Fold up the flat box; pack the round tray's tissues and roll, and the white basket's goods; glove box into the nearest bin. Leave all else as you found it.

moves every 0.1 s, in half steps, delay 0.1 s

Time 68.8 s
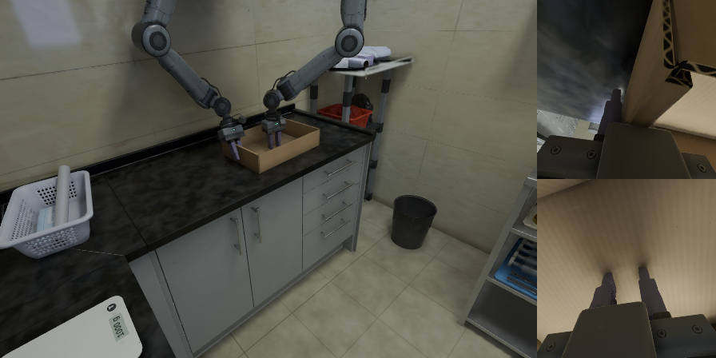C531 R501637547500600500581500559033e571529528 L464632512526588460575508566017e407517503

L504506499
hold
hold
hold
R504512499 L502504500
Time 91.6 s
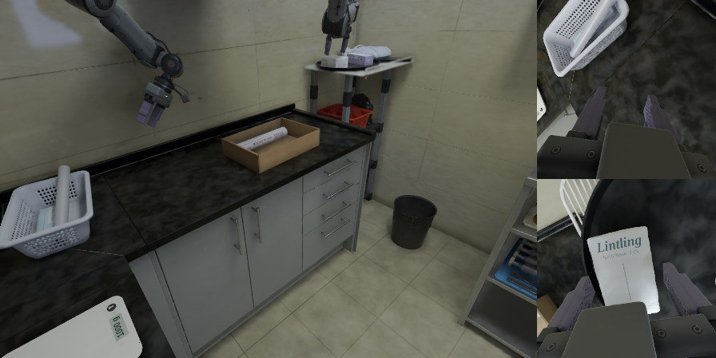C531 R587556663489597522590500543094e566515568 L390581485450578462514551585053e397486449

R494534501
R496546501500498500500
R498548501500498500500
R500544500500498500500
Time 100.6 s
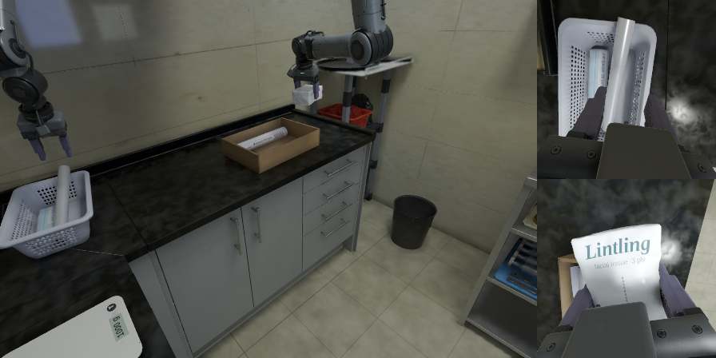C531 R540586564513597520583500445074e573527473 L342585437478595521589511545053e346457462

hold
hold
hold
hold
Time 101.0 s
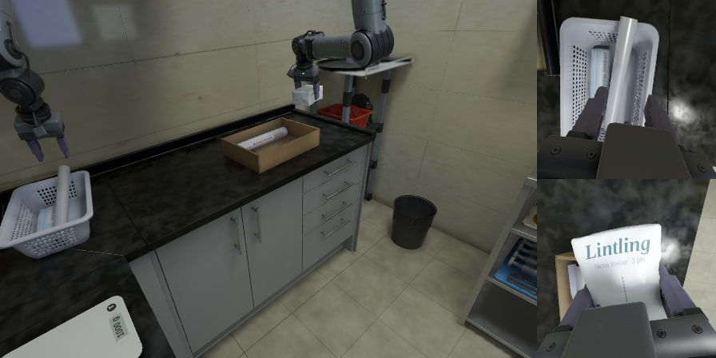C531 R540586562513597520583500444074e572527469 L341585436478595521589511544053e345457460

hold
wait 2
R500502500 L500504500
R500514500e500514500 L500514500e500514500
R500530500e500532500 L500530500e500530500
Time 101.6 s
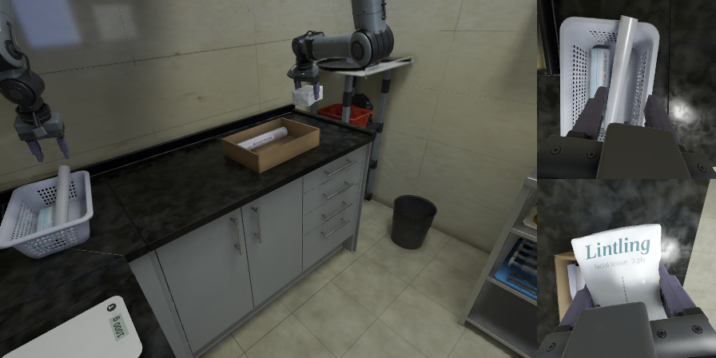C531 R540586562513597520583500444074e572527469 L341586436478595521589511544053e345457460

R500540500e500542500 L500540500e500542500
R500538500e500542500 L500540500e500540502
R500530500e500534500 L500530502e500532502
Re500518500 L500514500e500516502
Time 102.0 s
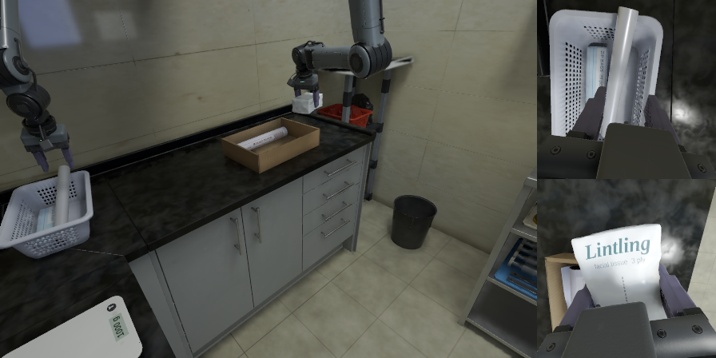C531 R540595562513597520583500444074e572535469 L341594436478595521589511544053e345465460

R500502500
hold
hold
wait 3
R483506484500508500500 L484502488503510495500
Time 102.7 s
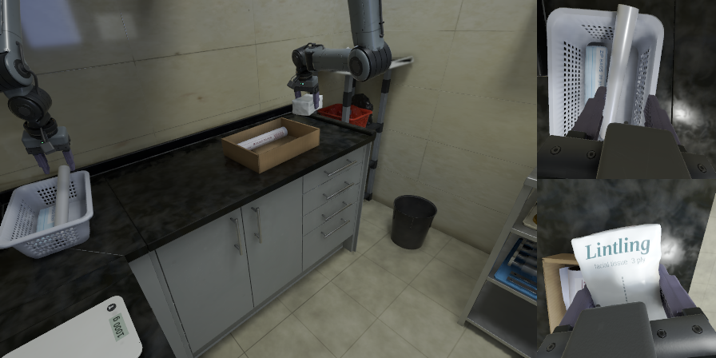C531 R540596562513597520583500444074e572537469 L341595436478595521589511544053e345467460

R463514464500516500500 L471504476507522489500
R450522451500522500500 L464502469507524487500
R449528449500526500500 L470502472507522489500e510526474
R460534460500524500500 L481502485504514493500e507520481
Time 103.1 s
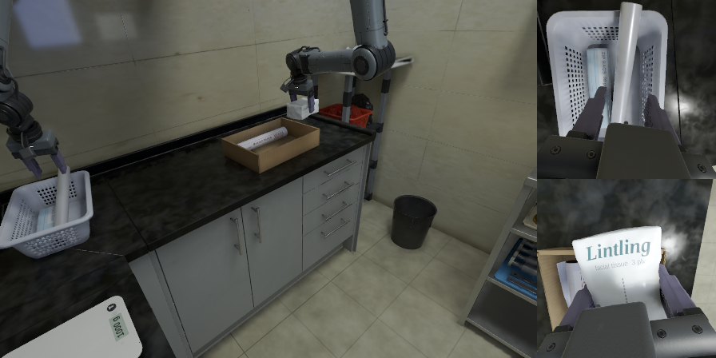C531 R533599555515597518577500436074e575536470 L335596432487595527594503533053e346470456

R476538474500518500500 L495502497e502506490
R488524489500510500500 Le500502500
hold
R500500500
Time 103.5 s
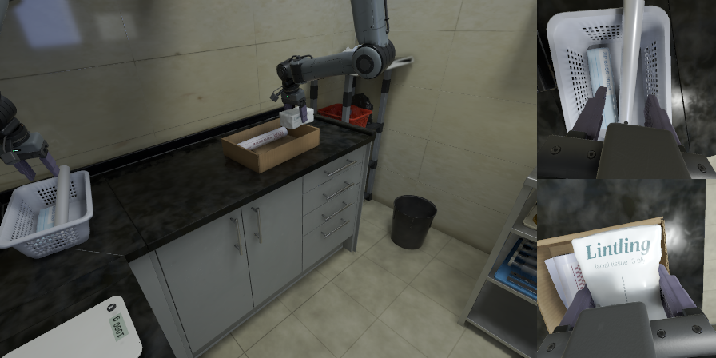C531 R527606549518597516567500426074e576536473 L333596429492595529596500527053e347472454

L500500500
hold
hold
hold
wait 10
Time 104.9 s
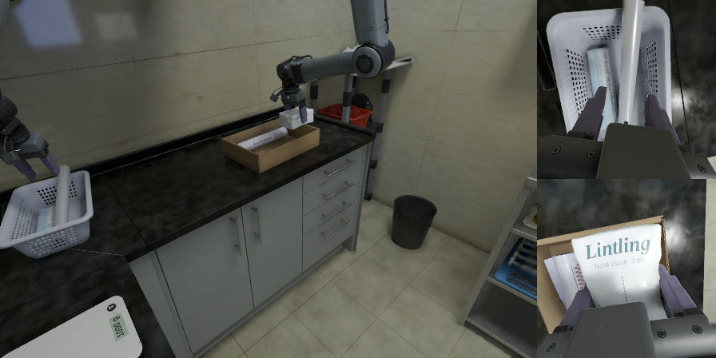C531 R527606549518597516567500426074e575536473 L333596430492595529596500527053e347472454

hold
hold
hold
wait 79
L505520503500490500500
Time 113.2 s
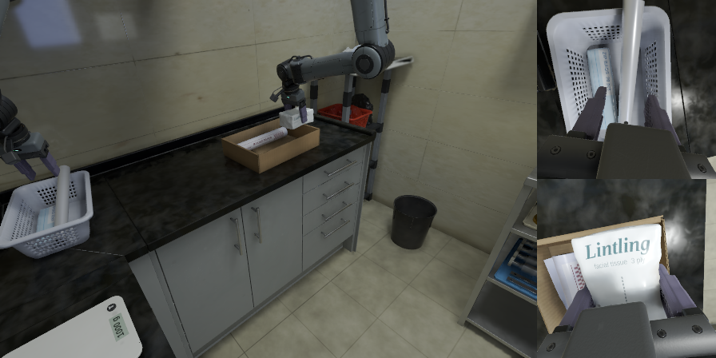C531 R527606549518597516567500426074e575536473 L333596430492595529596500527053e347472454

L509540506500480500500
L509552506500482500500
L503552503500488500500
L502546500500492500500
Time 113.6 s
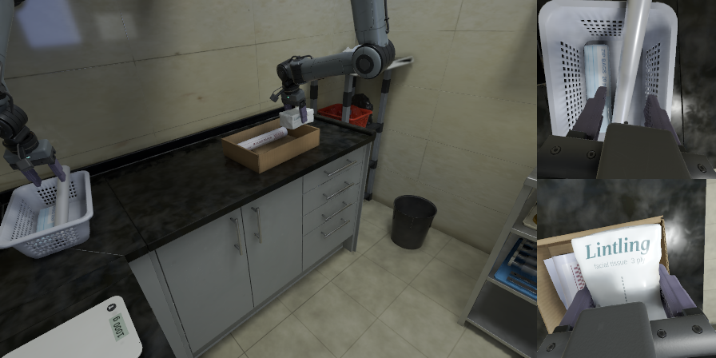C531 R527606549518597516567500426074e575536473 L334603430489595529593500537053e349476452

L500538500
L500520500
L500506500
hold
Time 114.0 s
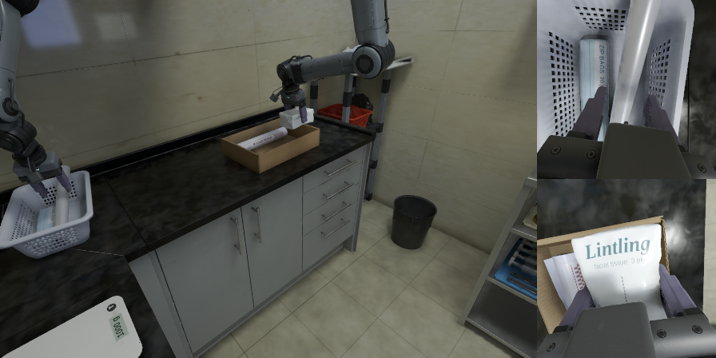C531 R527606549518597516567500426074e575536473 L335612431488595528591499540053e351482448

hold
hold
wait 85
R500526500 L500514500
R499556498 L500530500
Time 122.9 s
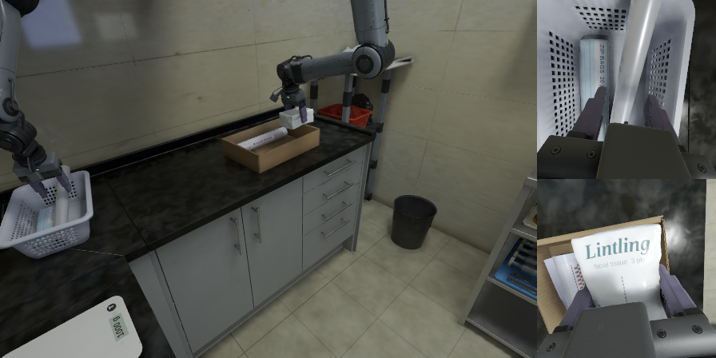C531 R527606549518597516567500426074e575536473 L335612430488595528592500540053e351482448

R499572496 L502540500
R500574498 L501542502
R500568500 L501538502
R498560501 L500530500
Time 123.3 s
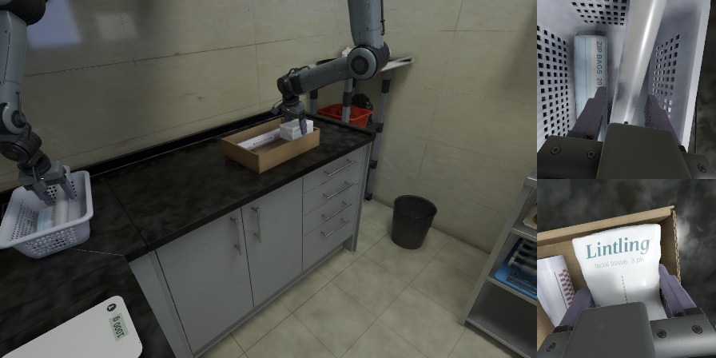C531 R527621548518597516567500426074e572537474 L335619431488595528592499540053e355488445

R500546500 L498518500
R500532500
R500516500 L500500498
hold
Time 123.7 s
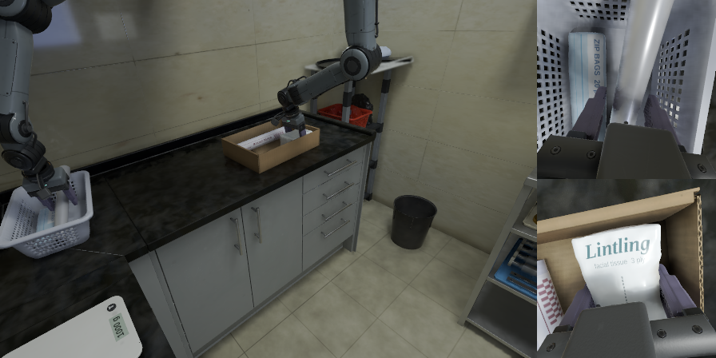C531 R527631548518597516567500426074e567538476 L334624431488595528592500540053e357492443

hold
R500500500500500500514 L500500500500500500476
hold
hold
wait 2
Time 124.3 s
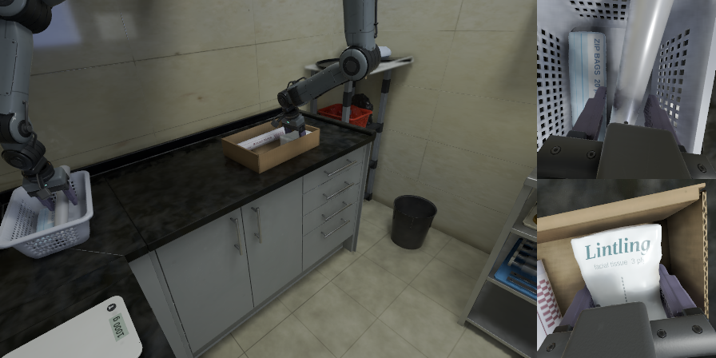C531 R527632548518597516567500426074e567538476 L334624430488595528592500540053e357492443

hold
hold
hold
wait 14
R500472500 L500476500
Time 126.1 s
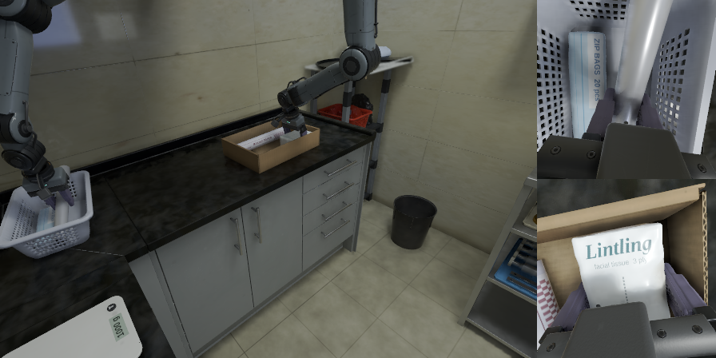C531 R527632548518597516567500426088e567538476 L335624430488595528592500540032e357492443

R502440500 L500450500
R502418500 L498426501
R509408498 L501412502500502500500
R528404496500494498500 L509404513501504502500
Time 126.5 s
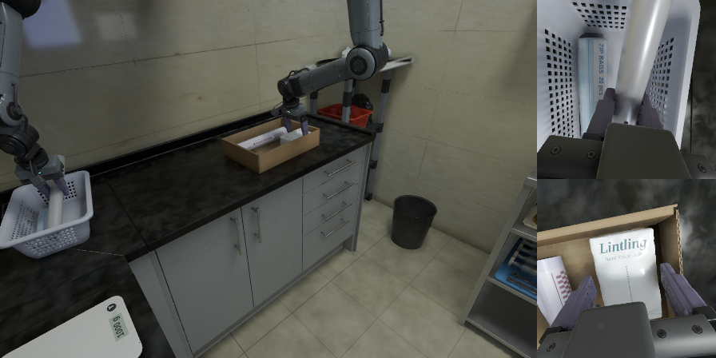C531 R527618548518597516567500426088e571537474 L335611431488595528592500540032e352483447

R549410493501490494488 L523410526501508502500
R570422490502488492500 L544438550503512505500
R583432489501488494500 L558472574502516507500
R592438487499488494500 L568494584502518507500
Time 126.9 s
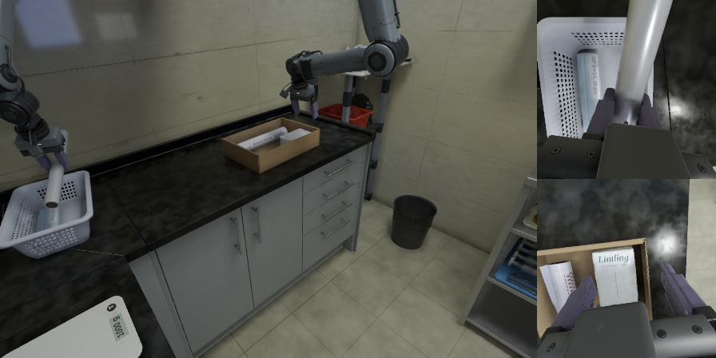C531 R537601547520596519571499430088e583533468 L340595437487595529594502535032e346469458

R592442487500488492500 L568502584502520507500
R590442487502488492500 L569506582502520509500
R590442487502488492500 L569508582500518508500
R589442489502488492500 L569506582499518506500
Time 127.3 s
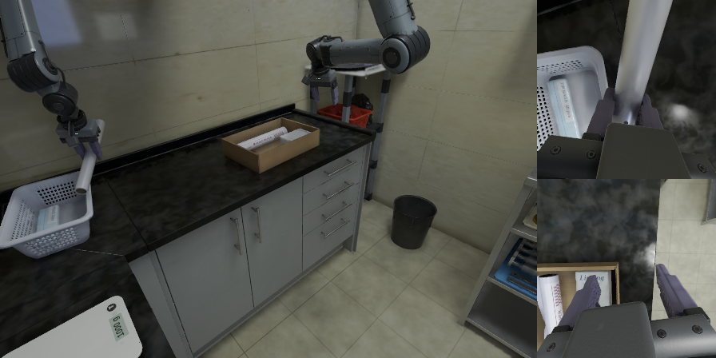C531 R559586544523595522578496438076e589529453 L357596457485593533598509519032e345466464

R587440490502488492500 L567504582501518506500
R587440488502488492500 L569506580500518508500
R592442487502488492500e410514456 L574506577498518508500
R591442489502488492500 L576506576497518505500
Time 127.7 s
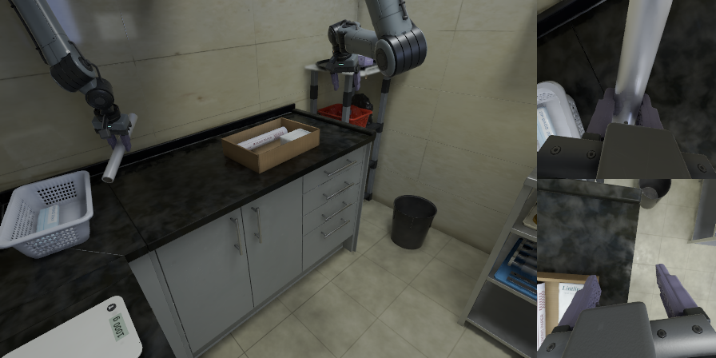C531 R576574541525594525583493445076e580528439 L370597473484593534599514507032e345468465

R589440489502488492500 L577506574497518505500
R591440491502488492500 L580506571495518505500
R591440491502490492500 L583506567495518505500
R587440490502490492500 L585506566495518505500e519560496
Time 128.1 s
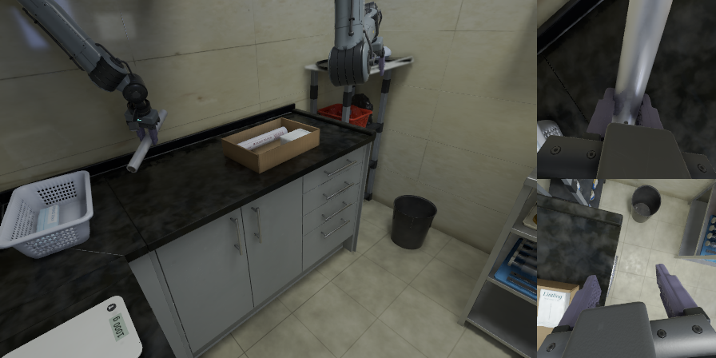C531 R597561538527592528588489453076e551534441 L388598489485593533598519493032e346475464

R585444490502490492500 L588506562493518504500
R571452495501490494500 L590506561493518504500
R556462497501494496500 L591506557493516502500
R533478500500498498500 L592506553491516502500
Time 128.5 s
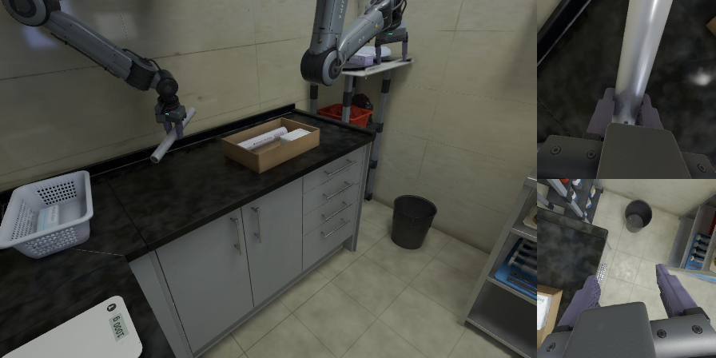C531 R616548535529590532591485461076e537538463 L409600505486594530595522477032e352490463

L593506551489518502500
R500498502 L593506549489518502500
L596506546489518502500
L599508542490518500500
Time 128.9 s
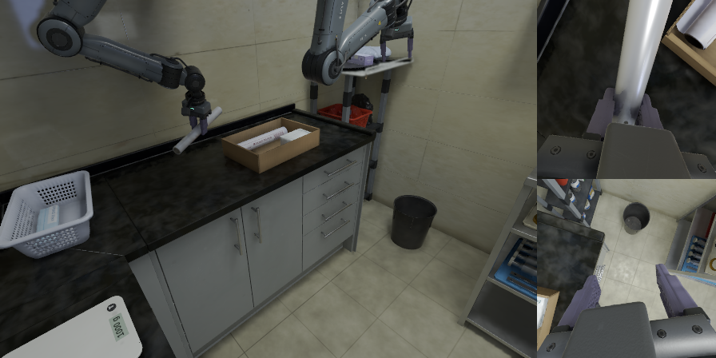C531 R618546535529590532591485461076e538538468 L430602516488596525590521462032e363508464

L599508540488518499500
L597506540488518499500
L599506540488518497500
L599506542486518497500
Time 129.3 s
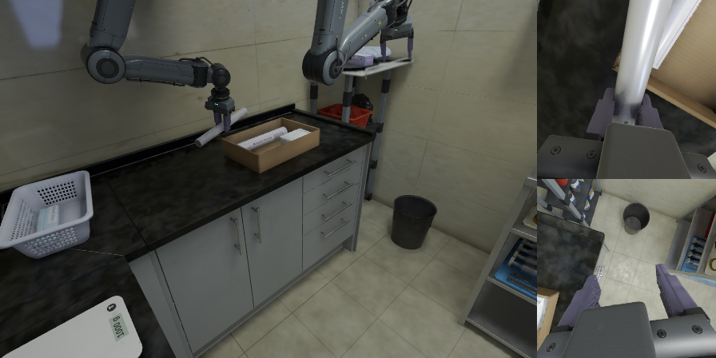C531 R618546535529590532591485461076e539538468 L449603524491598518585517450032e385527462

L599504542486518497500
L601504541486518497500
L599506540488518497500
L597506540489518495500
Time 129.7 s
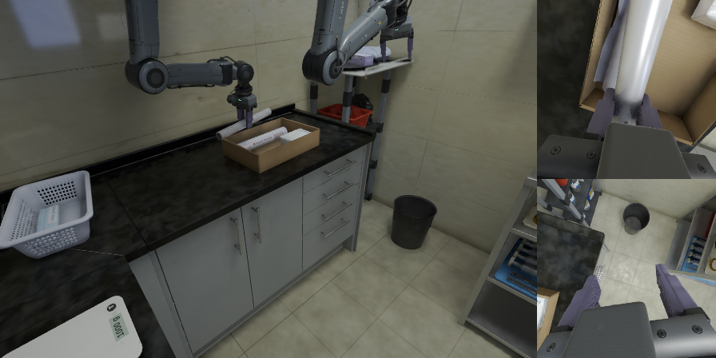C531 R618546535529590532591485461076e539538468 L474605535495600507576508435032e411537468

L592504538489518495500
L580502534491514496500
L561502527493508496500
L532502514
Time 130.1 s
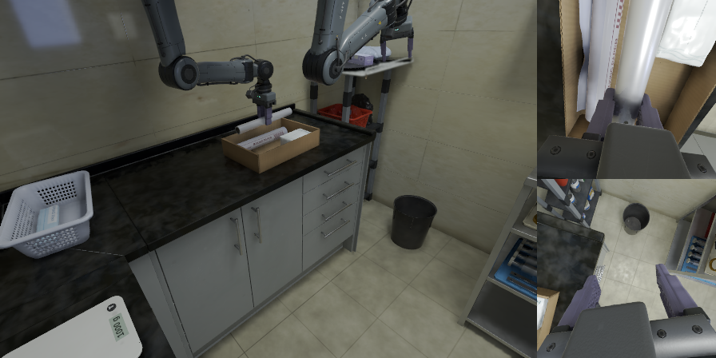C531 R618546535529590532591485461076e539538468 L493606543499600500568501427032e431539479

L510500502
hold
hold
hold
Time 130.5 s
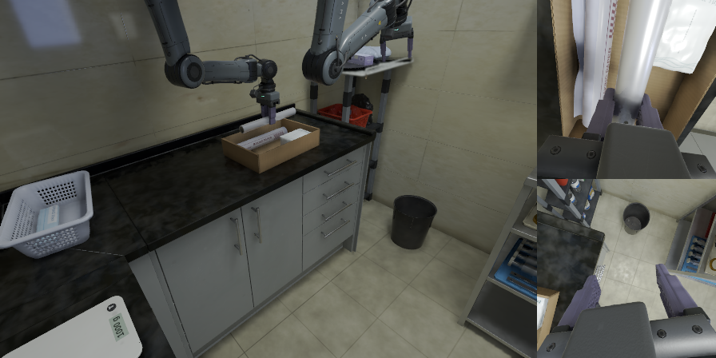C531 R618546535529590532591485461076e539538468 L496606544499600499567500426032e435539481

hold
R502500500
hold
hold
hold
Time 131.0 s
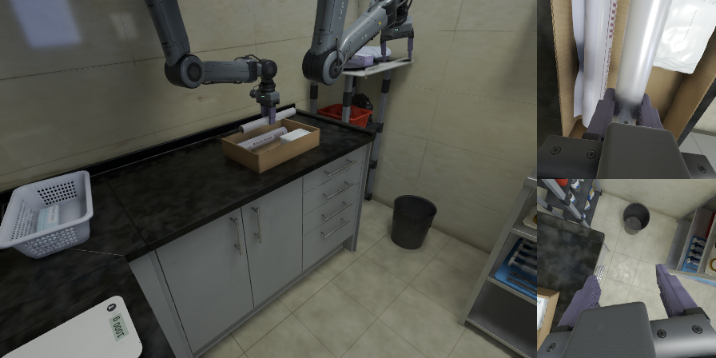C531 R618546535529590532591485461076e539538468 L496606544499600499567500426032e435539481

L501522502500502500500
L501546502
L499562504
L500568502500500500500
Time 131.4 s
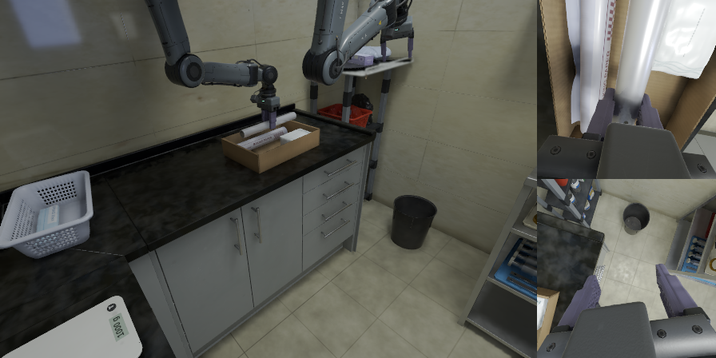C531 R619546535529590532591485461076e539538468 L496613544499600499567500426032e434538484

L502568500
L504564501
L502554500
L500546500
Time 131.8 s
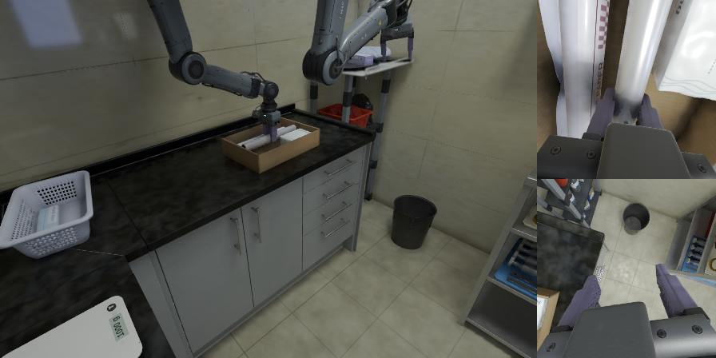C531 R619546535529590532591485461076e539538468 L496628544499600499567500426032e435537490

L498536500
L500526500500500500510
L502514500
hold
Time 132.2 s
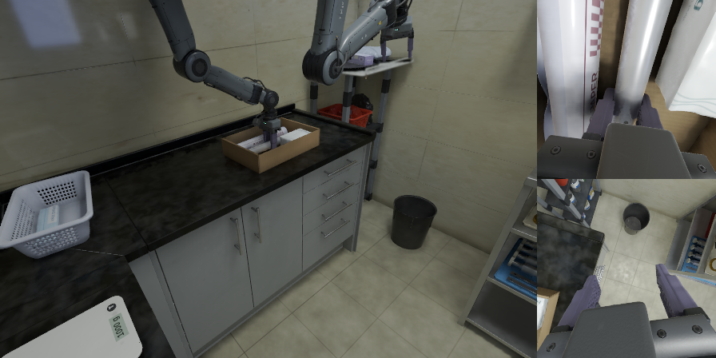C531 R619546535529590532591485461076e539538468 L496636544499600499567500426032e438536493

hold
hold
hold
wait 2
L498472500
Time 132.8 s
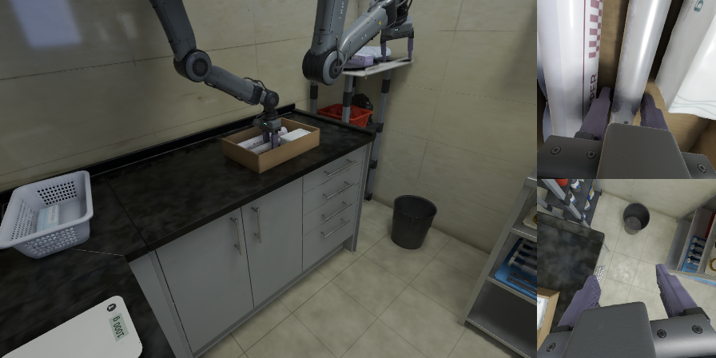C531 R619546535529590532591485461076e539538468 L496636544499600499567500426042e438536494

L498442500
L499420498
L497408497
L478410490501494502500
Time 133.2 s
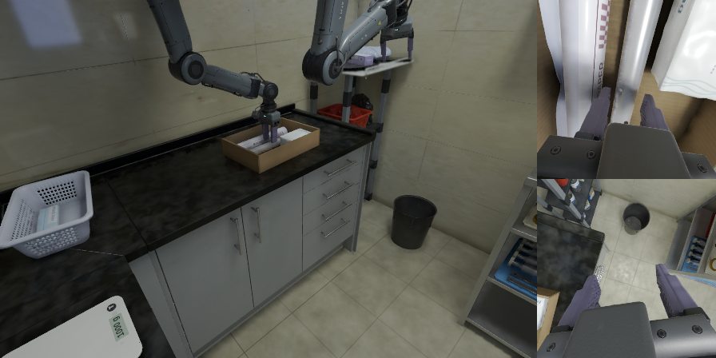C531 R618546535529590532591485461076e539538469 L496624544499600499567500426042e435537489

L454420479505488503540
L428448466507484506540
L409476460507482506540
L402492456507480506540
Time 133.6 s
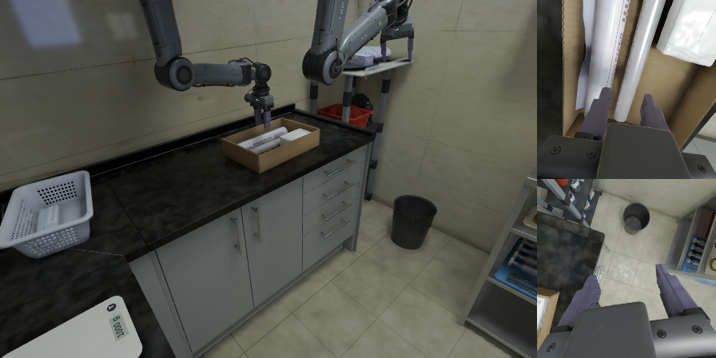C531 R619546535529590532591485461076e539538469 L489608541498600502571503430042e426539477

L402496456507480504540
L404498456507480504533
L404498456507480504500
L404496456507480504500
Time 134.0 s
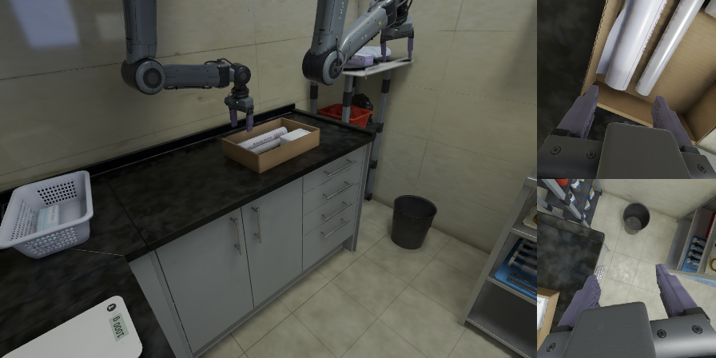C531 R619546535529590532591485461076e539538469 L468606532494600507581509442073e407536463

L404496456507480504500
L404498456508480502500
L404498456506480501500e422446457
L404496454506480501500e428440456
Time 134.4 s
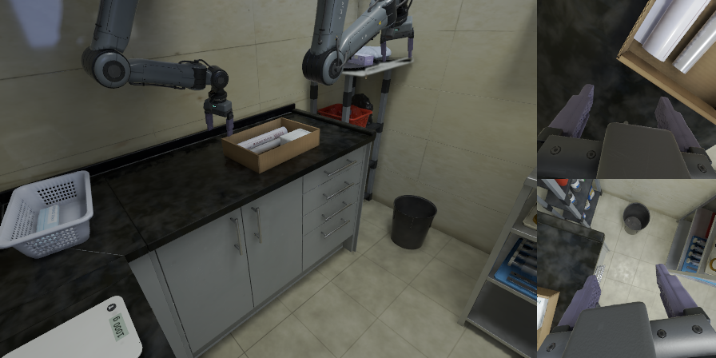C531 R619546535529590532591485461076e539538469 L443605521489599512589515457085e389527452

L406496455506480499500e435436454
L407498451506480499500e443432453
L407498451504480499500e449428457
L407496449504480499500e452424460
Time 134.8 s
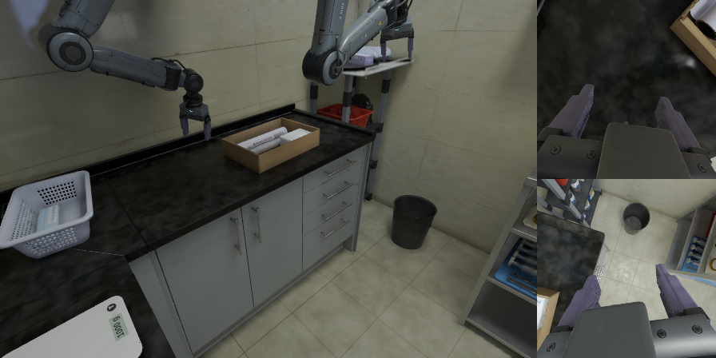C531 R618546535529590532591485461076e539539469 L422605510488598514595516472085e374513442

L408496447504480499500
R500500500 L411496442504480499500
L414496440503480497500
L418498441501482496500
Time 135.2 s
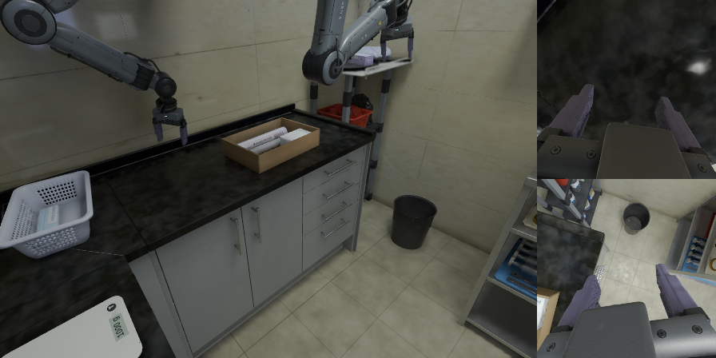C531 R619546535529590532591485461076e539538469 L402604498487598515598515488085e364495433

L425498443500482498500e459424509
L447500456500486498500e429422580
L462498470500492498500e427434622
L466496477500492500500e453452600
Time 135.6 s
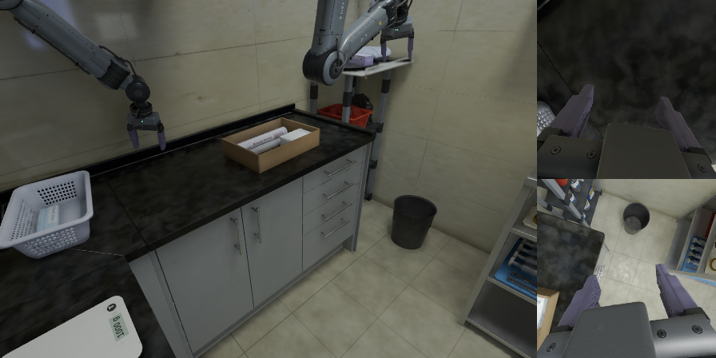C531 R619546535529590532591485461076e539538469 L387603486488598515599512501085e354478439

L474498473500492498500e476468566
L476500474500494498500e483474552
L473500477500494498500e487478544
L459500463499490498500e489476555
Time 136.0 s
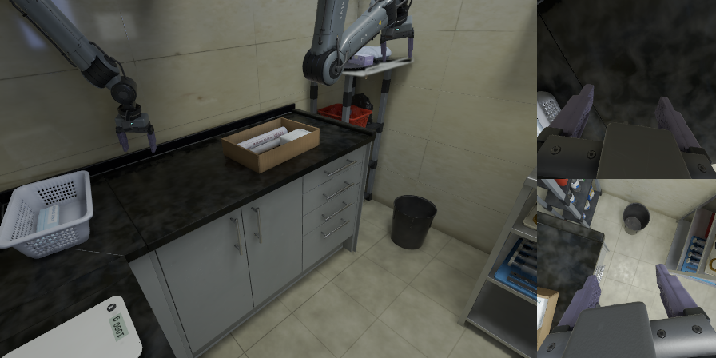C531 R619546535529590532591485461076e539538468 L380603481488598514599511506085e346470456

L440498440497484495500e488468567
L427496429499482494500
L427496421498480493500
L429496419497480495500
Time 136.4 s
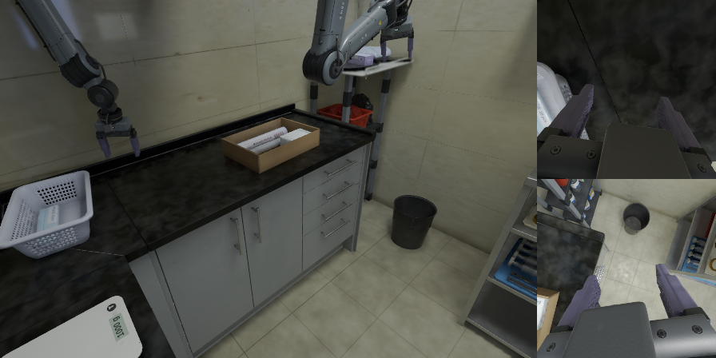C531 R618546535529590532591485461076e539539469 L368602469490599512598508517085e344463469

L431498420497480495500
L433498418496480493500
L433496418494480492500
L433496418493480494500
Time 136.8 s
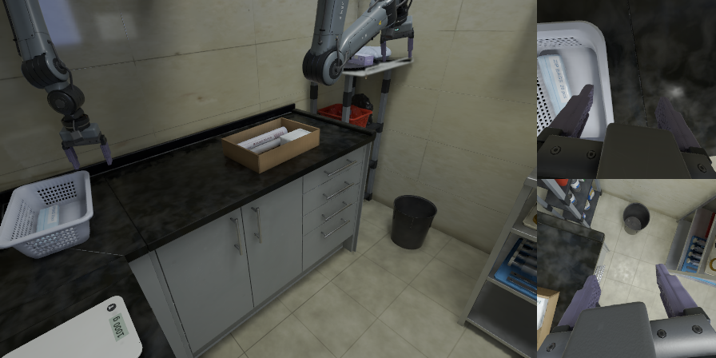C531 R619546535529590532591485461076e539539469 L352602451493599508595504532085e344462470

L433498418495480495500e504510474
L436498417495480495500e505516472
L437498421493482494500e507520473
L445496431495484495500e507524479
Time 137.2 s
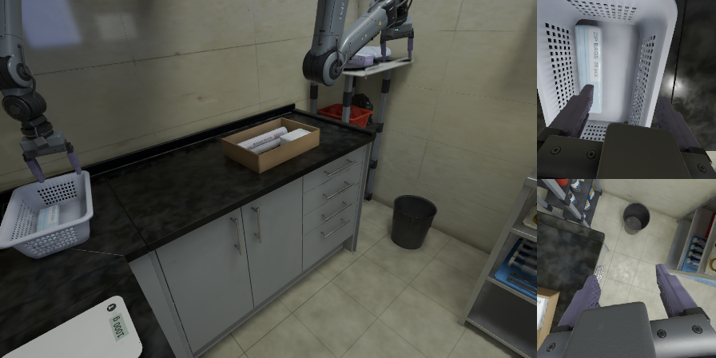C531 R618546535529590532591485461076e539539469 L337601433497600503589501546085e344464464

L453498446497488497500e507520479
L472500462
L490498481498498500500
hold
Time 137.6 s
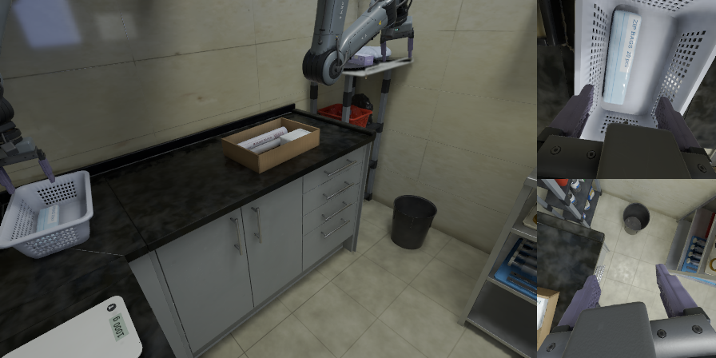C531 R619546535529590532591485461076e539538469 L328600421500600500584500554085e345469459

hold
L500526500
L500554500
L502574500
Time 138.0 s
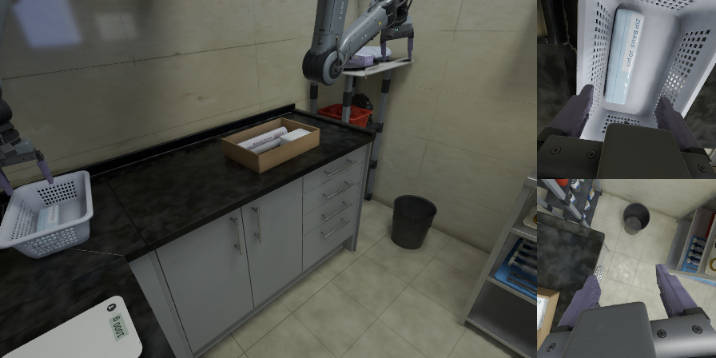C531 R618546535529590532591485461076e539538468 L327602421500600500584500554085e346470458

L500580502
L500580502
L500574500
L500562500
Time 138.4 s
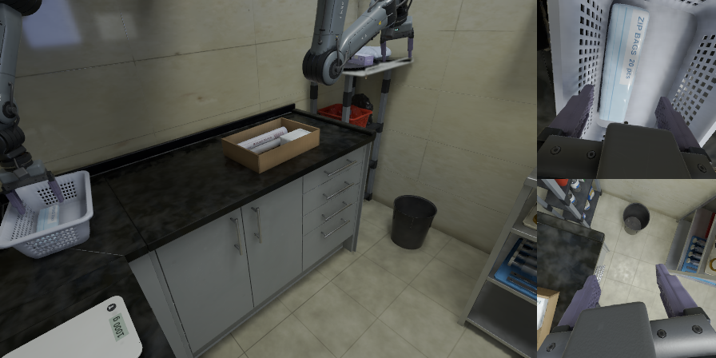C531 R618546535529590532591485461076e539538468 L327617421501600500584499554085e352484450

L500548500
L500526500
L500508500
hold
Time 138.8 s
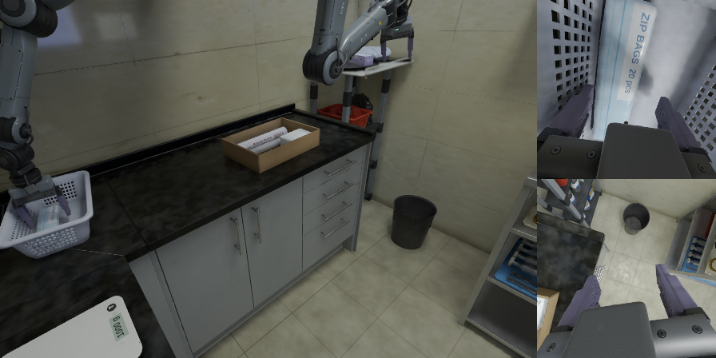C531 R619546535529590532591485461076e539538468 L328630421501600500584499554085e358495446

hold
L500512498
L500524498
L502526500
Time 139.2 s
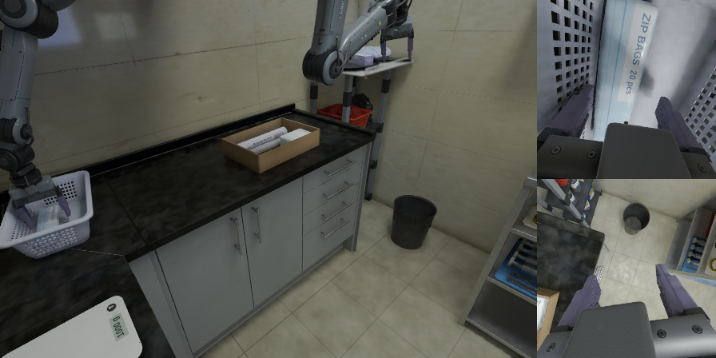C531 R618546535529590532591485461076e539538468 L327631421500600500584500554084e359496446

L500522500
L498514500
hold
L502504500500500500460
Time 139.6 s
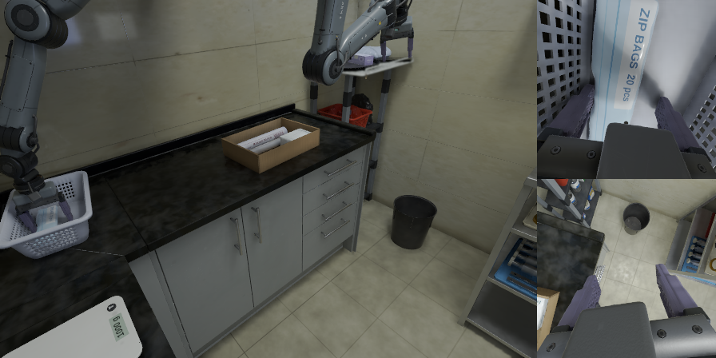C531 R618546535529590532591485461076e539538468 L327635421500600500584500554084e363502445

L502502500500500500460
L502502500500500498460
L502502500500500498460
L503502503500500498471
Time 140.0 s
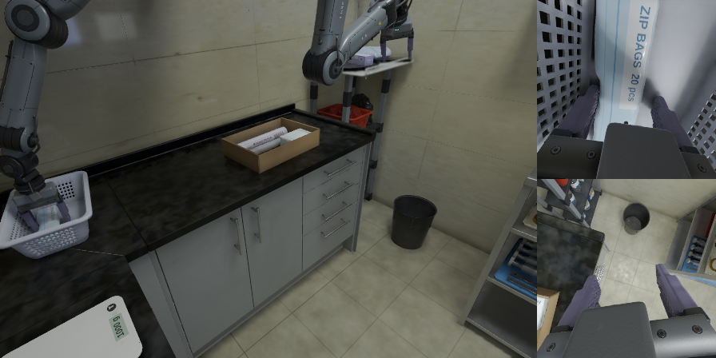C531 R618546535529590532591485461076e539538468 L327636420499600500584501554065e363502445

hold
hold
hold
hold
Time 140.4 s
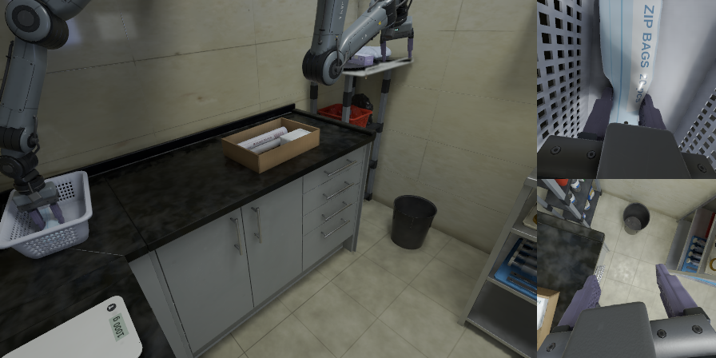C531 R618546535529590532591485461076e539538468 L327636421500600500584500554038e363502445

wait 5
R500502527500498500500 L502476500
R497504555500494502500 L502450500
R491506580497492505500 L496424501e444418526
R490506594497492505500 L498410501
